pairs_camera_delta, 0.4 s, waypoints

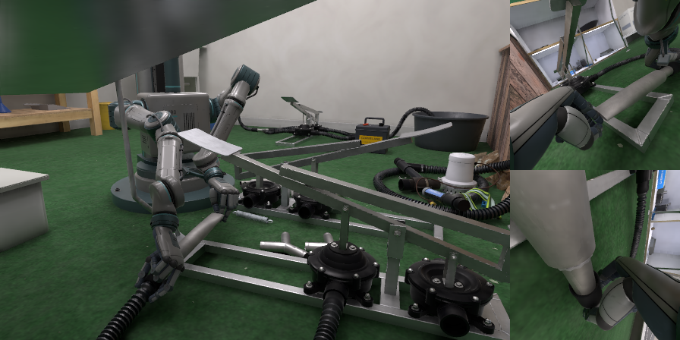R -232 266 756, -54 80 -24, 80 41 -44, 32, tips 11 19 123, 26 63 123, 6 70 127, -8 29 64, -17 31 57. L -102 145 1035, 1 99 -16, -67 12 73, 0, tips 15 -42 120, 22 -52 120, 5 -50 122, -8 -30 70, -17 -31 62. Camera 495, 0 -97 -26

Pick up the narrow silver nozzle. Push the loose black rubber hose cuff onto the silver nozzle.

R: position x=+7 y=-3 z=+6 rotation rx=+0.2 ry=+0.9 rz=-0.1 grip=-14 thumb thumb_x=+9 thumb_y=+50 thumb_z=-23 index index_x=-7 index_y=-29 index_z=-11 middle middle_x=-2 middle_y=-36 middle_z=-17 ring ring_x=+0 ring_y=+0 ring_z=-1 little little_x=+0 little_y=+0 little_z=+1 | L: position x=-4 y=+2 z=-3 rotation rx=+0.5 ry=+0.5 rz=+0.2 grip=+1 thumb thumb_x=+0 thumb_y=-2 thumb_z=+0 index index_x=+2 index_y=-7 index_z=+2 middle middle_x=+1 middle_y=+1 middle_z=+0 ring ring_x=+0 ring_y=+0 ring_z=-2 little little_x=+1 little_y=+0 little_z=+1
